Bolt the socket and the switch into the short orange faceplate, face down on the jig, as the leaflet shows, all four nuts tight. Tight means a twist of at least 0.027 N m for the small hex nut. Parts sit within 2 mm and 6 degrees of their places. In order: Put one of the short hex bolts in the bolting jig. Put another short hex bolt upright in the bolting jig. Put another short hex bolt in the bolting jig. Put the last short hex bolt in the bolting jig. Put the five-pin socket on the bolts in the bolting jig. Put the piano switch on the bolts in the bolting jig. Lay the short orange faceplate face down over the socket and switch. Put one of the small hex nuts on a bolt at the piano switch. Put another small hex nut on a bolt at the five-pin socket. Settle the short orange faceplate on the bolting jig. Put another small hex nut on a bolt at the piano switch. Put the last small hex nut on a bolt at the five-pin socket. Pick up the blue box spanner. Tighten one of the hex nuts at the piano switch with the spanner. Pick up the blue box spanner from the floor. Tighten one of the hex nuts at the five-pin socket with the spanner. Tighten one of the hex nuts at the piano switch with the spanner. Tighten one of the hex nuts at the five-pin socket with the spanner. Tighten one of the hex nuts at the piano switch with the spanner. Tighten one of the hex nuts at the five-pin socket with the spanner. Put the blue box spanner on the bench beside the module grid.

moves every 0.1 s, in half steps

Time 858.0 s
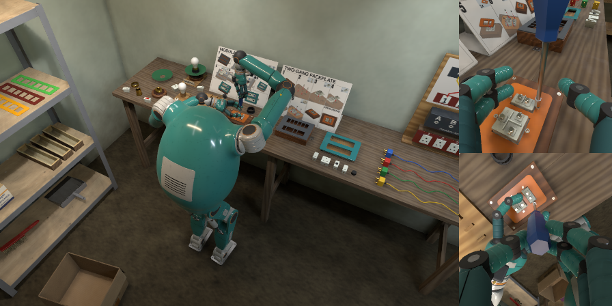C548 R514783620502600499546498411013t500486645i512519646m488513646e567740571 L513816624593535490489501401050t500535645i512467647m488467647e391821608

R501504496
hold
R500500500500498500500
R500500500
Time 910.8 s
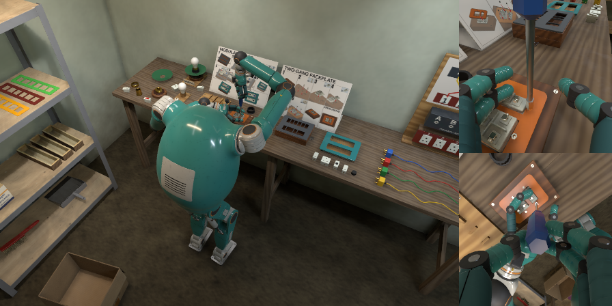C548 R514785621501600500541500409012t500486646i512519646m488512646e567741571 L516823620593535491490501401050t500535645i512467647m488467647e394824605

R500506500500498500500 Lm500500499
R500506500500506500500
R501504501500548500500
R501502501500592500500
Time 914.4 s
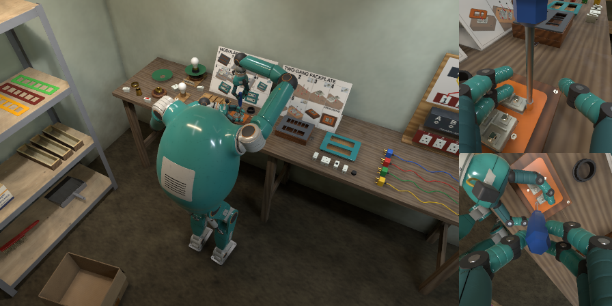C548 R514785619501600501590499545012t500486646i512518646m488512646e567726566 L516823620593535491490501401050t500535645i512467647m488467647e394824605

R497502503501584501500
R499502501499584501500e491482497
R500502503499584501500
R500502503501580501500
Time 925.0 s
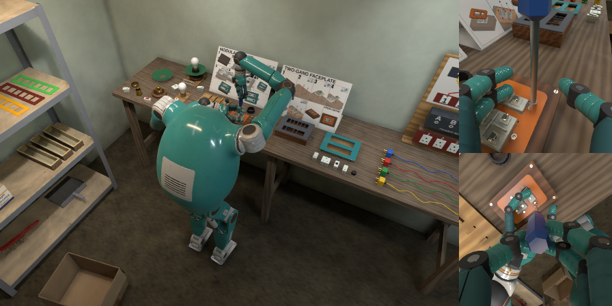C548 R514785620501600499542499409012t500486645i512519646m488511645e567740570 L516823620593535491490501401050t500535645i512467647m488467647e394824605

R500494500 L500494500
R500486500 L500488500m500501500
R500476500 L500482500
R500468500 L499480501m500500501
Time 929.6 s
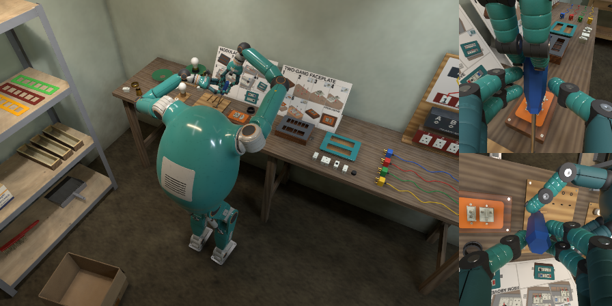C548 R496776634462592500412464530012t500486645i512519646m488511646e560735574 L490784635593535490490499400026t500522645i512479647m488479647e374798617

Lt500495500i500505500m500505500
Lt500499500i500501500m500506500
Lt500496499i500504499m500504499
Lt500487495i500510496m500509496
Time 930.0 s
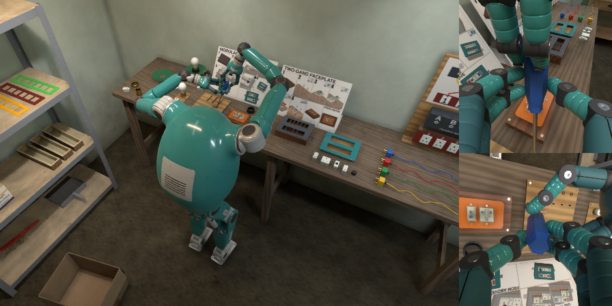C548 R496776634462592500412464530012t500486645i512518646m488511646e560735574 L490784635593535490490499400022t500521646i512481647m488482647e374798617

Lt500479491i500516494m500514494
Lt500478490i500517493m500515493
Rm500494497 Li500517494m500516494
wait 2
Rt500506498i500493498m500497499
Rt500501500i500499500m500500501
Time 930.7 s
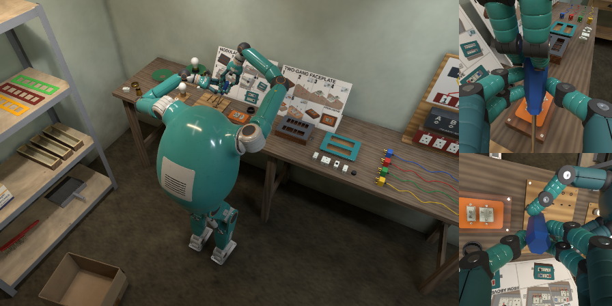C548 R496776634462592500412464530013t500486646i512519646m488511646e560735574 L490784635593536490490499400019t500519645i512482646m488483646e374798617

Rt500498500i500502500m500502500
Rt500497500i500503500m500503500
Rt500496500i500504500m500504500
Rt500491500i500508500m500511500
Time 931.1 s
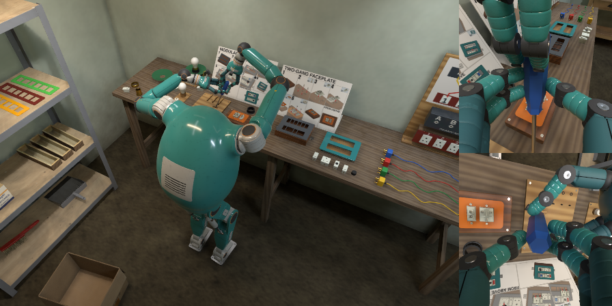C548 R496776634462592500412464530020t500482646i512523646m488515646e560735574 L490784635593536490490499400019t500519645i512482646m488483646e374798617

Rt500490500i500509500m500512500
Ri500505500
Ri500500501m500505500
Ri500497500
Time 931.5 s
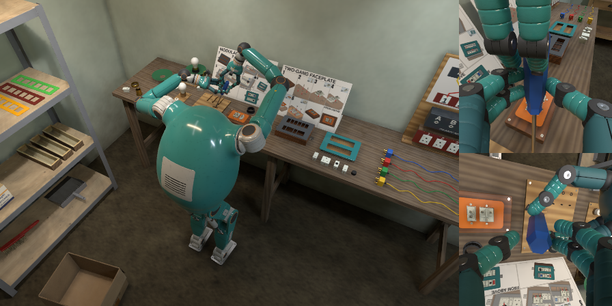C548 R496776634462592500412464530037t500473646i512528647m488526646e560735574 L490784635593535490490499400019t500519645i512482646m488483646e374798617

R499500499497506500500
R500500497493518499500
R500500497490524499500e501488496
R498500496492526500500
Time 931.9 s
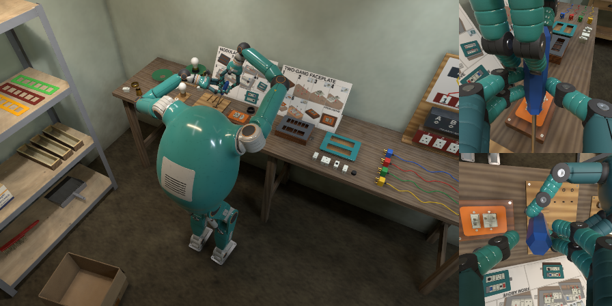C548 R496776634462593500417466544036t500473646i512526646m488526646e560734573 L490784635593536490490499400019t500519645i512482646m488483646e374798617

R498500496492526500500
R498498496490526499500
R499498499492520500500
R500500500496510499500
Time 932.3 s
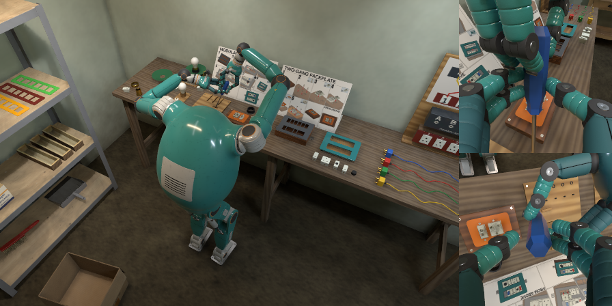C548 R496775633463593500425470558036t500473646i512526646m488526646e560733573 L490783635593536490490499400019t500519645i512482646m488483646e374798617

hold
R500500500500500500500
hold
R500500500501498501500
R499500501503494500500
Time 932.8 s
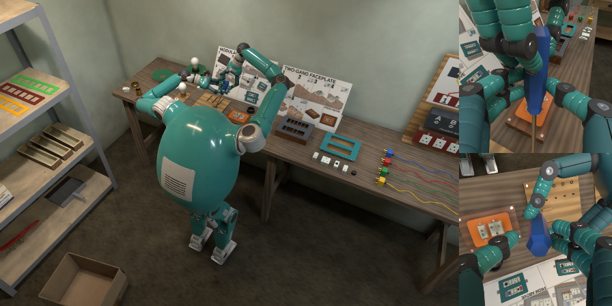C548 R496775633463593501425470559036t500473646i512526646m488526646e561733573 L490784635593536490490499400019t500519645i512482646m488483646e374798617

R499500501503494500500t500506499i500496500m500495500
hold
R499500499500498500500t500506500i500496500
Rt500504500i500496500m500495500
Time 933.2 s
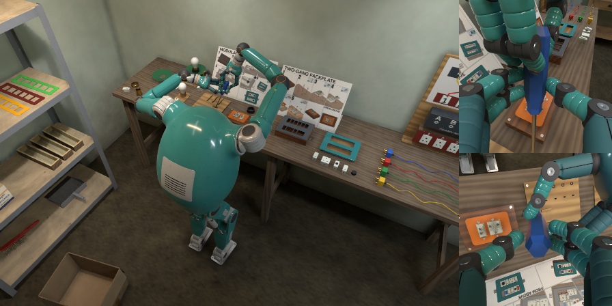C548 R496775633463593500423469556026t500479645i512522646m488521646e560733573 L490784635593536490490499400019t500519645i512482646m488483646e374798617

Rt500504500i500496500m500495500
Rt500505500i500496500
Ri500496500m500495500
Rt500499500i500496500m500495500
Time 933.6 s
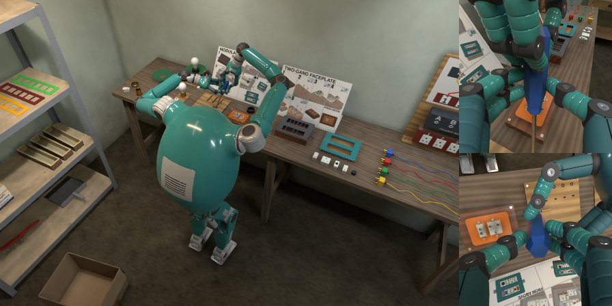C548 R496775633463593500423469556019t500482646i512518646m488517647e560733573 L490784635593536490490499400019t500519645i512482646m488483646e374798617

Rt500499500i500496500m500501500
Rt500502499i500500499m500499499
Rt500508497i500498499m500496498
Rt500512496i500495498m500492497
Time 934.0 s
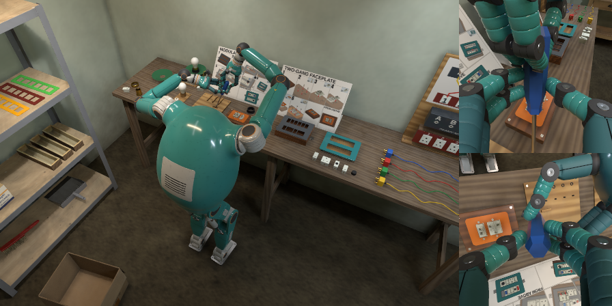C548 R496775633463593500423469556017t500483645i512517646m488516646e560733573 L490784635593535490490499400019t500519645i512482646m488483646e374798617

hold
Rt500509497i500494498
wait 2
Rt500504499i500497499m500496499
Rt500501500i500500501m500499500
Rt500499500i500502500m500502500
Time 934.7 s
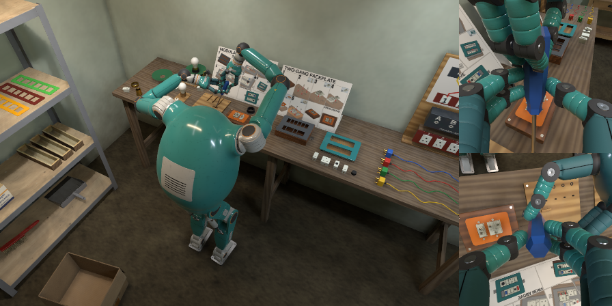C548 R496775633463593500423469556017t500483645i512517646m488516646e560733573 L490784635593535490490499400019t500519645i512482646m488483646e374798617

Rt500497500i500503500m500503500
hold
Ri500502500m500502500
Rt500499500i500501500
Rt500498500m500501500
Rm500501500
R499500499
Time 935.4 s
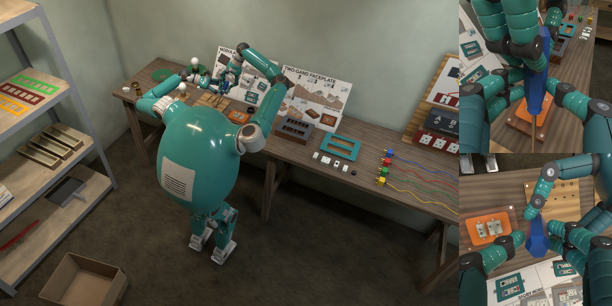C548 R496775633463593500423469556025t500479645i512521646m488520646e560733573 L490784635593535490490499400019t500519645i512482646m488483646e374798617

hold
R499498499
Rt500504500i500496500m500496500
Rt500505500m500495500
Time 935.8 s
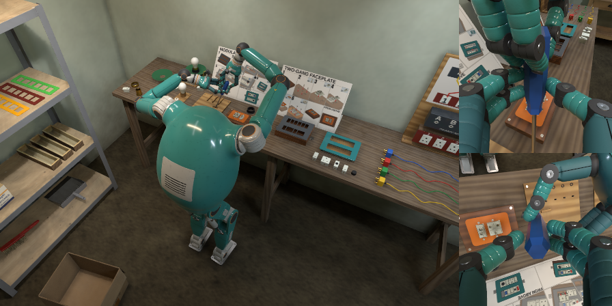C548 R495775633463593500423469556025t500478645i512521646m488520647e560733573 L490784635593536490490499400019t500519645i512482646m488483646e374798617

Rt500505500i500496500
Rt500501500i500496500m500495500
Rt500499500i500496500m500500499
Ri500495500
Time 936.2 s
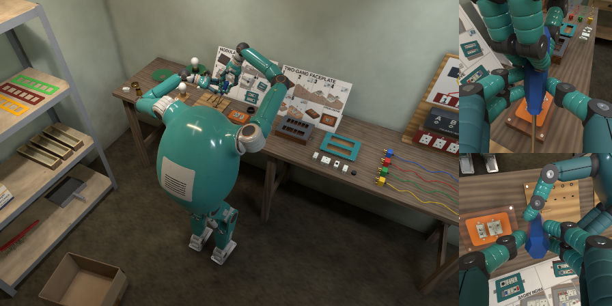C548 R495775633463593500423469556019t500481646i512516647m488517647e560733573 L490784635593536490490499400019t500519645i512482646m488483646e374798617

Rt500502499i500499500m500498499
Rt500508498i500497499m500494499
Rt500510497i500496498m500493499
Rt500510496i500494497m500493498
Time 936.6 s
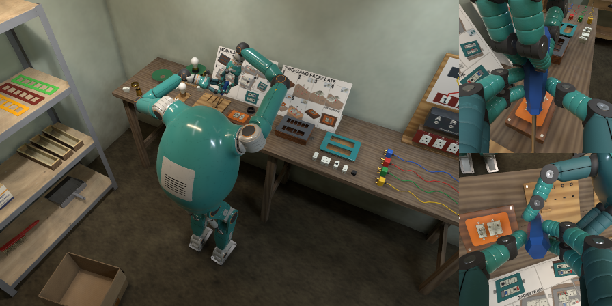C548 R495775633463593500423469556016t500482645i512515646m488516647e560733573 L490784635593536490490499400019t500519645i512482646m488483646e374798617

Rm500492497
Lt500484494i500513496m500512497
Rt500509497 Lt500495498i500504499m500504499
Lt500501500i500499500m500499500
Lt500502500i500498500m500498500
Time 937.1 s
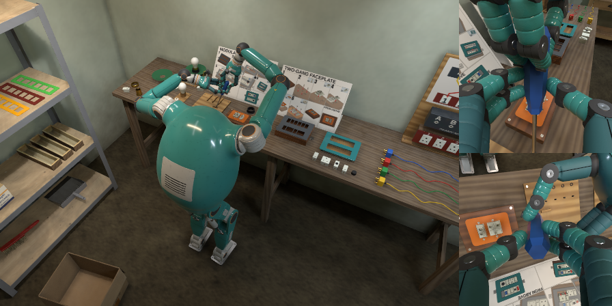C548 R495775633463593500423469556016t500482645i512515646m488516646e560733573 L490784635593535491490499400021t500520645i512481647m488482647e374798617

Lt500503500i500497500m500497500
Lt500504500i500496500m500496500
Lt500512500i500488500m500488500
R500500500 Lm500488500
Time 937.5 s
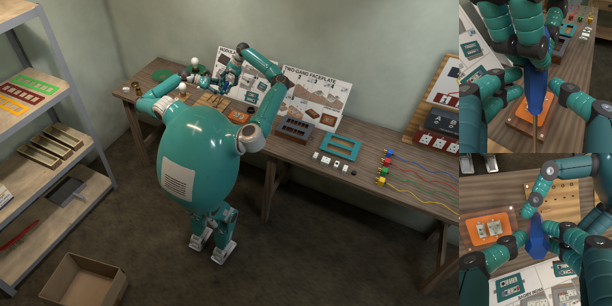C548 R496775633463593500423469556016t500482645i512515646m488516646e560733573 L490783635593535490490499400032t500526645i512476647m488477647e374798617

hold
Li500496500
hold
Lt500501500
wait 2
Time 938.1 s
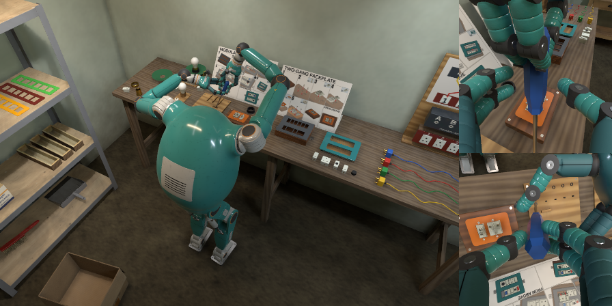C548 R496775633463593500423469556016t500482645i512515646m488516646e560733573 L490784635593535490490499400049t500534645i512467647m488467647e374798617

L496498502
L487496502
L475492503
L465490502
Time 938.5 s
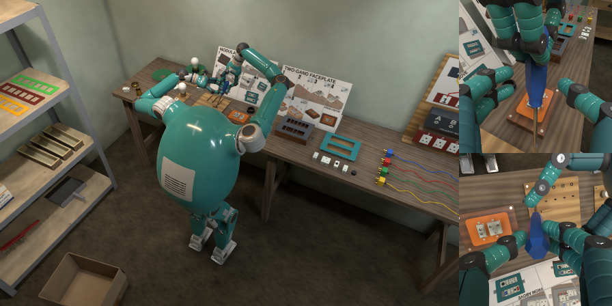C548 R496775633463593500423469556016t500482645i512515646m488516646e560733573 L486782635593535491490499400049t500534645i512467647m488467647e372798616

R503498497504492498500 L470504496
R507498496508478497500 L484522490
R513496493515458493500e501496499 L507532487501500499500
R515494490520440488500e501492496 L522536485
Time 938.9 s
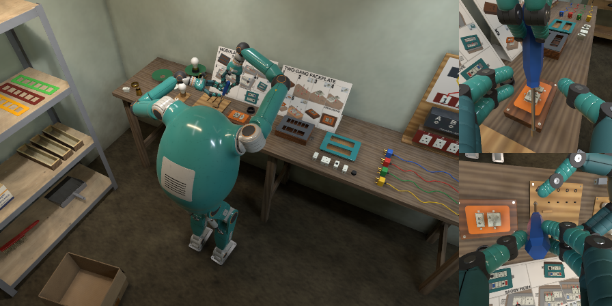C548 R497775632465594500414468540016t500482645i512515646m488516646e561733572 L484786634593535491490499400049t500534645i512467647m488467647e369800611

R518494487524428487500e503496497 L528538485
R521496487524422487500m500491497e506500497 L529540484
R521492487522420485500t500511496i500493498m500490496e504496496 L531538485
R521494487519420485500t500512495m500489496e503498497 L531540485
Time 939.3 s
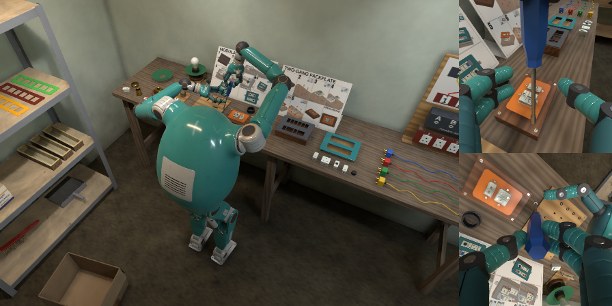C548 R502774629475597500405475481016t500483645i512514646m488516646e562732572 L490795630593535491490499400049t500534645i512467647m488467647e372805610

R521494487519418485500i500492497e506500497 L529536487
R521498487517418485500e506500497 L531538485501502499500
R519500485514418486500e506502497 L532538486
R518496487512416487500e504498496 L534534488501500501500
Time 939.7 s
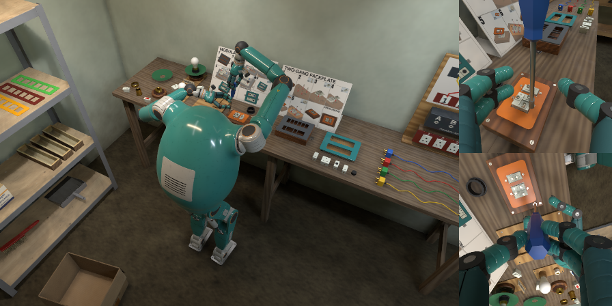C548 R507773626486599500438491422015t500483645i512514646m488516646e563732571 L498804627593535490489500401049t500534645i512467647m488467647e377810610

R521502487510416487500e507502496 L534536491
R521504487508416488500e508506497 L535534492
R521504487507416487500e508506497 L538532492
R521506487505418489500e510506496 L539530493
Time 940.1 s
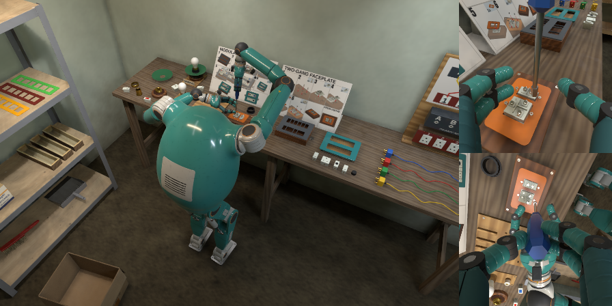C548 R511774623493600500489499401015t500483645i512514646m488516646e565733570 L505811626593535490490500401049t500534645i512467647m488467647e383815610

R518512487503420489500e510510496 L535530495
R517518488501430490500e511514497 L534526496
R510524493501452493500e510516498 L524520498
R506528497500476497500e507512498 L516512498
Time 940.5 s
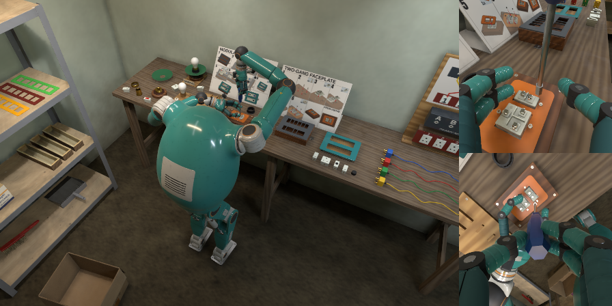C548 R515778621500600500540500408015t500483645i512514646m488516646e567736570 L512817625593536490490500401049t500534645i512467647m488467647e390819610

R501516499e504506498
R500506500500498500500 L501502499
Rt500512496m500488496
R500498500
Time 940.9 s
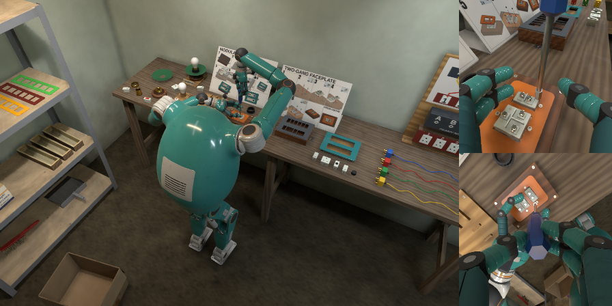C548 R515780621500600500541500409015t500483645i512514646m488516646e567737570 L513817625593536490490500401049t500534645i512467647m488467647e391819609

hold
hold
R499508499
R498516496
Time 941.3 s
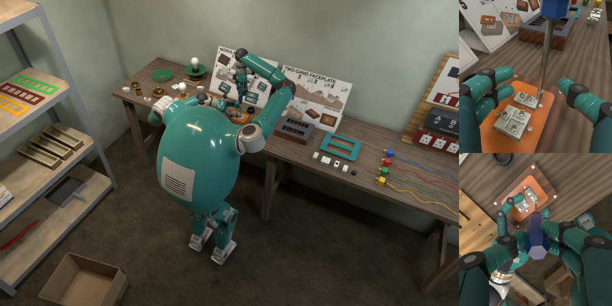C548 R515780621500600500541500409015t500483645i512514646m488515646e568737570 L513817625593536490490500401049t500534645i512467647m488467647e391819609

R498520496
R500518497
R499512499
R500506500
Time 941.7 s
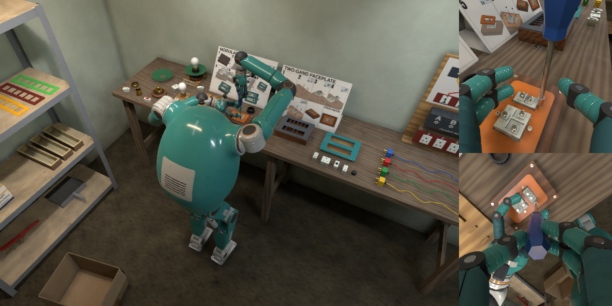C548 R515784620500600500541500409015t500483645i512514646m488515646e568739570 L513817625593536490490500401049t500534645i512467647m488467647e390819609

hold
R500502500
hold
R500500500
hold
R500500500
